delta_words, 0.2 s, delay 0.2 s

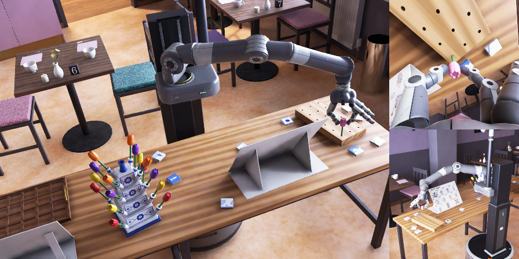R 586 1164 1515, 9 99 -10, 95 -12 -28, 26, tips 0 -26 176, 30 125 157, 0 23 179, -30 125 157. Base. Camera 1296, -6 60 80, 99 10 0

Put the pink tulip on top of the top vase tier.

R down 1 away 1 tipaway 0 close 18t500508497i500494505m500487496r500496504 B500500500
